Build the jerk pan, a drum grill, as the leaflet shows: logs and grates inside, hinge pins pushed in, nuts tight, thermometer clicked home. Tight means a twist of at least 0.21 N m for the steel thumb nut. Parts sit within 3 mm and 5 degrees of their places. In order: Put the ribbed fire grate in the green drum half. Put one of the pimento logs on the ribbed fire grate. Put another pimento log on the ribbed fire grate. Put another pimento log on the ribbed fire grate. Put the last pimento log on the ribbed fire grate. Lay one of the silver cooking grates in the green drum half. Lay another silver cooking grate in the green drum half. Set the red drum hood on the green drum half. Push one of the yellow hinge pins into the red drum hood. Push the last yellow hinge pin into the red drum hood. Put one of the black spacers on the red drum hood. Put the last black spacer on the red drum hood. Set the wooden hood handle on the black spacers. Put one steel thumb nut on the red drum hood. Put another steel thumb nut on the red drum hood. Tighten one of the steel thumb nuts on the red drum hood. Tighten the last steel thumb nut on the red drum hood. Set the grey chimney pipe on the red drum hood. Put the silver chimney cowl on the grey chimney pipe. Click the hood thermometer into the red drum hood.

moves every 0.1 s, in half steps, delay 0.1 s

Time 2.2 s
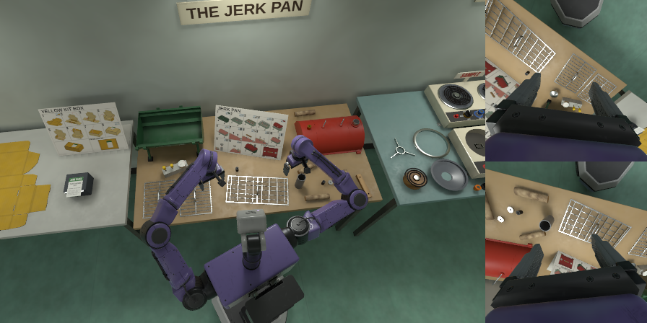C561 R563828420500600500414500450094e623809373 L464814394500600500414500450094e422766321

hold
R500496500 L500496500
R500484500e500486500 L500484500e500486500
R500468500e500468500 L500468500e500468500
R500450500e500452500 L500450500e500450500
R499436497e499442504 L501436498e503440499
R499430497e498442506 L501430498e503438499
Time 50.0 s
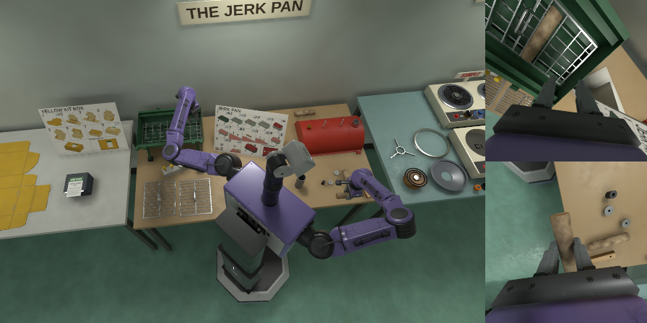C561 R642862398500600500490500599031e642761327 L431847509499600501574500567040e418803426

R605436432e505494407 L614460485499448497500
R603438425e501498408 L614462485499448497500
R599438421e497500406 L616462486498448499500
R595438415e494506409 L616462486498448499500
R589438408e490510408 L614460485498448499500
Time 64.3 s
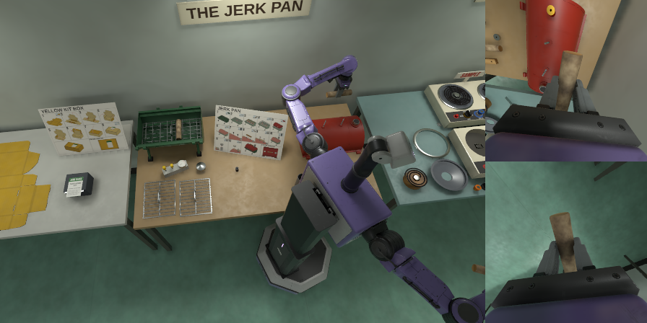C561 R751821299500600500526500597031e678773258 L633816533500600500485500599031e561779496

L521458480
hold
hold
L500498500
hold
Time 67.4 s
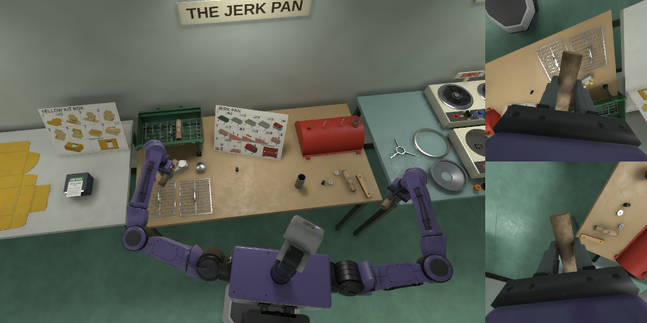C561 R665821378500600500429500570031e665773295 L408809392500600500407500536031e401778312

R504502501 L502500505 B473498534
L500500504 B480498522
L502498505 B487499513
R504502501 L504500506
R504502501 L504500506 B502499505
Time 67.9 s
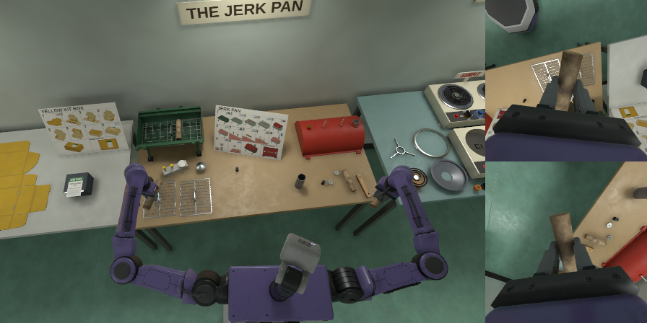C561 R657821379500600500424500564031e662773296 L399809373500600500404500529031e398777293

B510499514
B516499527
R496498505 B523500539
L496502500 B529500549
R496498505 B535501558
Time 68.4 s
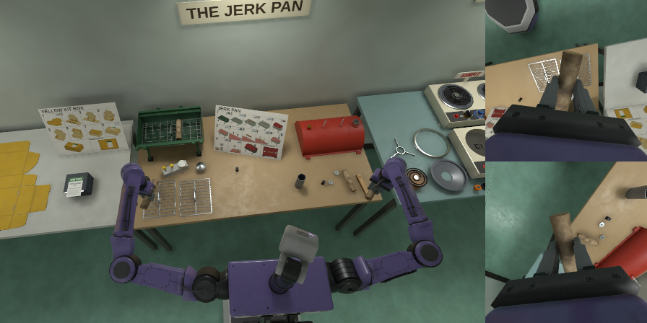C561 R649821396500600500419500559031e660773313 L392809373500600500403500522031e396777293

L497500501 B540502567
R499502504 L498500499 B545503576
B550504581
B554505586
R496498500 B557506590
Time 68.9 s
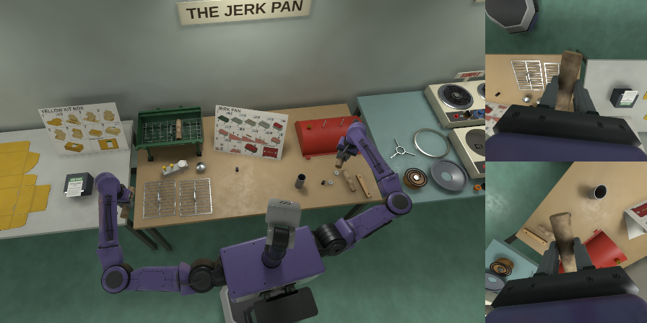C561 R612821442500600500408500539031e642773364 L368809360500600500400500499031e390778283

R496498500 L496502499 B560506592
B562507592
B564507592
L498500499500498500500 B564507593
B563507589
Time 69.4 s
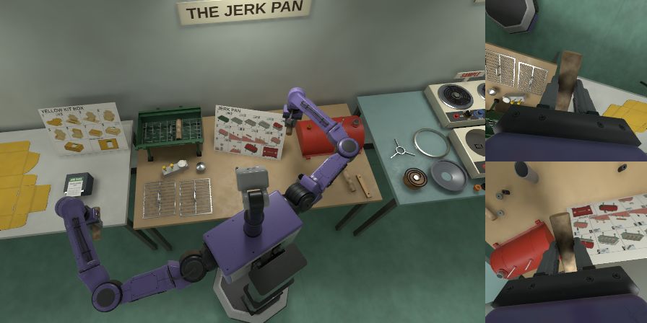C561 R547821489500600500400500508031e600772424 L340809335500600500405500468031e386778268

B562507587
B560507583
B557506578
B553505572
B550505566
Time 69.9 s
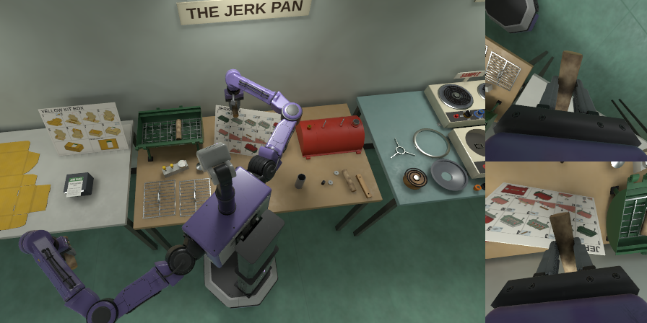C561 R475821513500600500402500479031e545772466 L323809305500600500419500441031e386778255

L503498499 B546504561
R504498500 B540504554
B534503545
L503498499 B528503537
R507496499 B522502526
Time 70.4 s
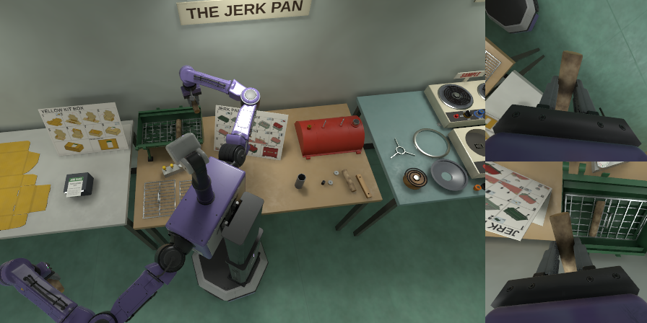C561 R425821517500600500408500460031e503772484 L316809283500600500432500427031e388778246

L504496501500502500500 B515502517
R508498501 L503496503 B509502508
L503496503
hold
hold
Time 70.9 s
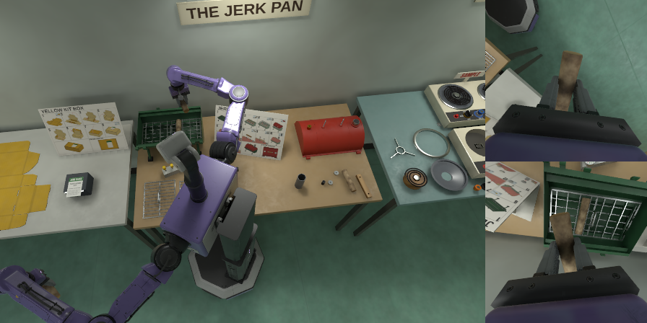C561 R417821517500600500409500458031e495773487 L314809281500600500433500425031e387777246

R501498498
hold
hold
hold
hold
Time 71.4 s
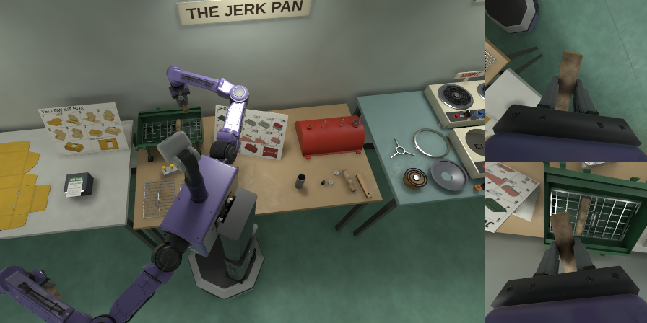C561 R416821517500600500410500457031e495773487 L314809280500600500434500425031e387777245

hold
hold
hold
R485506494500502500500 B500500500
R466516488500506500500
R437530479500512500500
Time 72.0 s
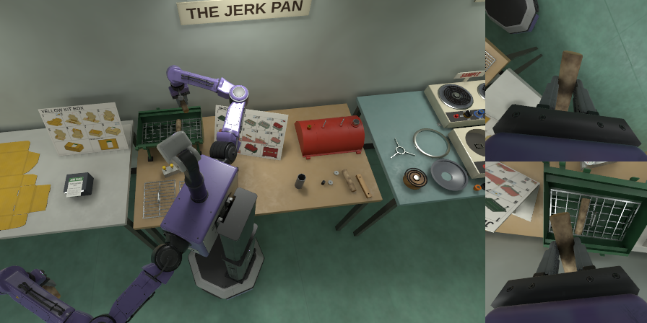C561 R415821516500600500409500458031e493771487 L314809280500600500434500425031e387777245

R412542471500518500500
R394552464502522501500
R385560460502524501500
R383566459501526503500e380476486
R385572460501526503500e379494484
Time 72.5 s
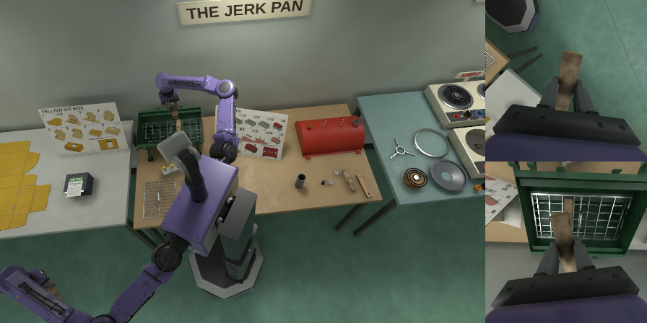C561 R397831511501600500405501470031e473761486 L314809280500600500434500425031e387777245

R396578464501526503500
R413582469501524503500
R440574478501520503500
R466562488
R486546497
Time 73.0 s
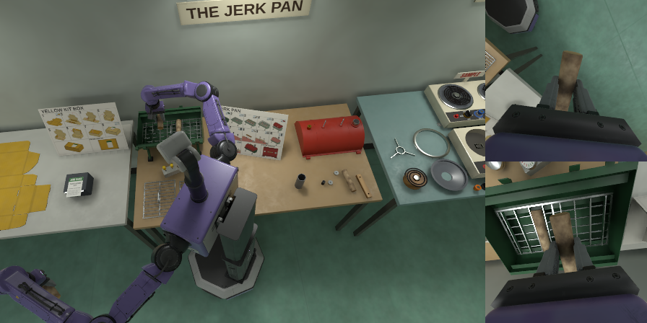C561 R379846505501600500401501485031e455764483 L314809280500600500434500425031e387777245

R498536499
R502522501500502500500
hold
R500504500
hold
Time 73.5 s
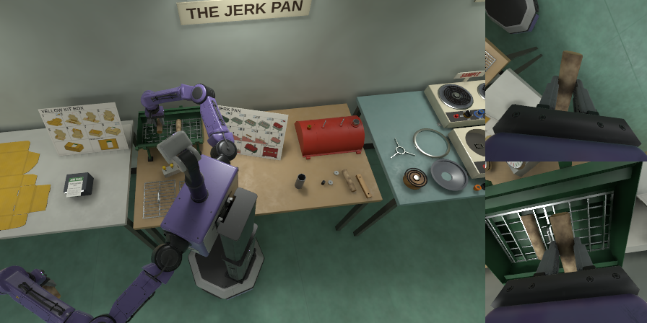C561 R378852504500600500401500487031e453765483 L314809280500600500434500425031e387777245

hold
hold
R502514501
R502532501
R503556499e490528503
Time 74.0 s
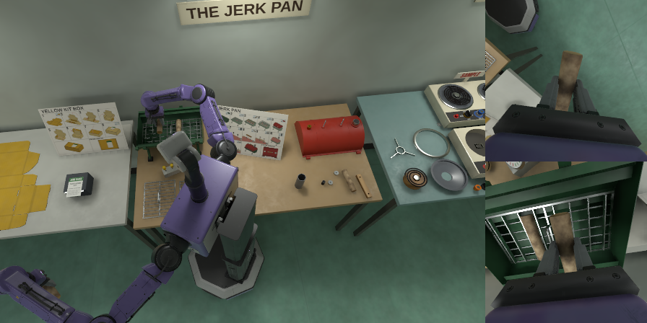C561 R378854504500600500401500487031e452766483 L315809280500600500434500425031e387777245

R501572498
R500580500
R500578500
R500566500
R502550501
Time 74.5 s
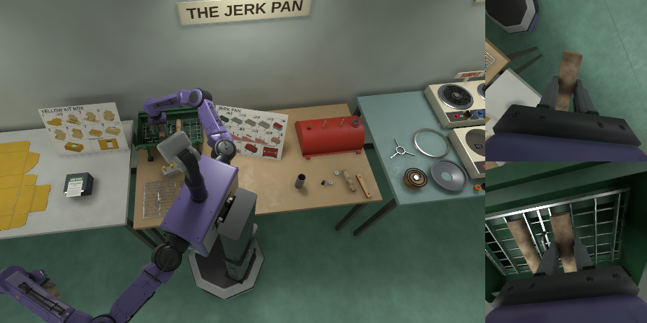C561 R378869504501600500401501487031e448773482 L314809280500600500434500425031e387777245

R500536500
R500526500
R500516500
R500508500500500500510
R502504501500500500509
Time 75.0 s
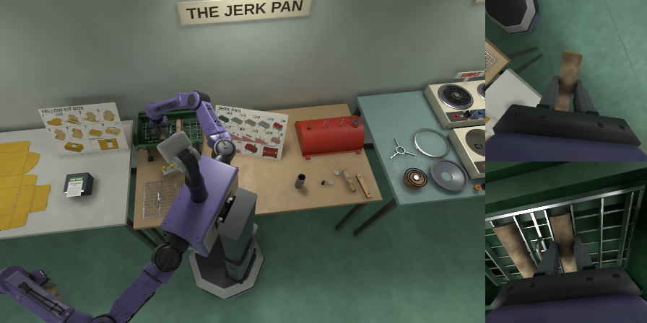C561 R378874504500600500401500487039e446776482 L314809280500600500434500425031e387777245

hold
hold
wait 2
R500482500
R502460501e519482506
R501424507e527470509
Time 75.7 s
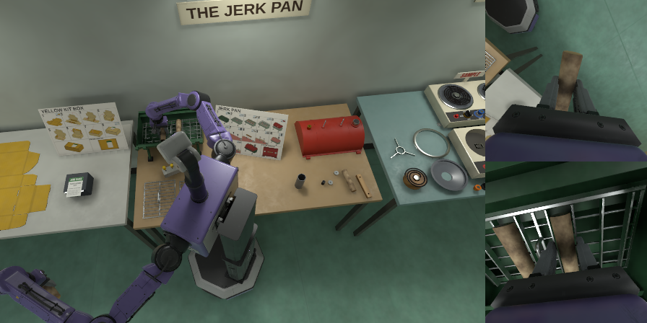C561 R378872504500600500401500487040e447775482 L314809280500600500434500425031e387777245

R508400518500498500500
R516392545500496500500
R530400575500494500500
R544412595
R556420602500496500500
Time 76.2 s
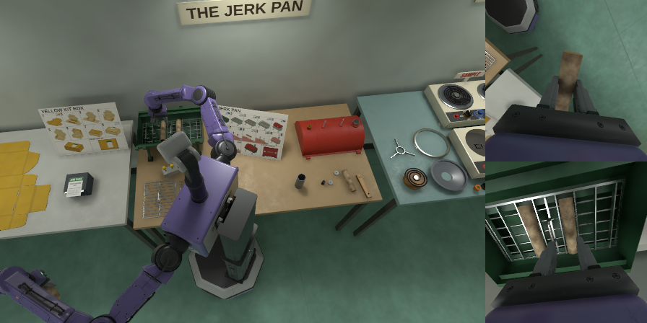C561 R382853514500600501401500485040e455768484 L314809280500600500434500425031e387777245

R573418587500496500500e564488517
R588416566500494500500
R604414527
R612418495498496499500
R611426465498496499500
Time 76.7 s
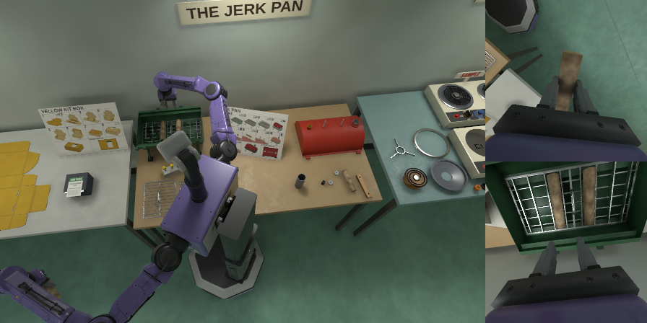C561 R400836525499600500402499482040e473765487 L314809280500600500434500425031e387777245

R604436451e634540504
R581450453501496498500
R559464461501496498500
R533480477
R516492487
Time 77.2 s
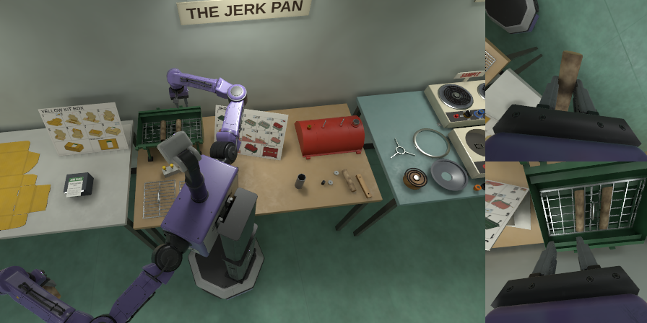C561 R415826517499600500402499479040e494774487 L315809280500600500434500425031e387777245

hold
hold
hold
hold
B496500494
B490500483
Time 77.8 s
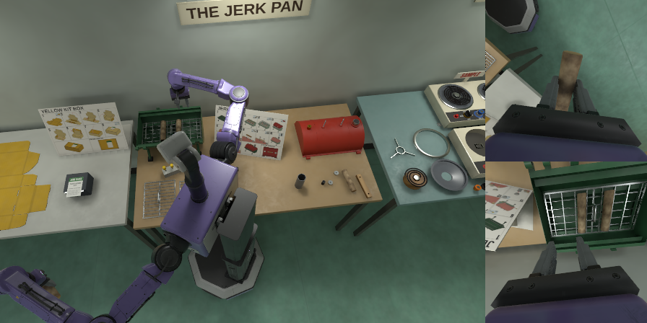C561 R416826517500600500402500479040e495774487 L314809280500600500434500425031e387777245

B483500468
R508498501 L506494502 B476501457
R510498502 B470501446
L503496503 B464502437
B460502430
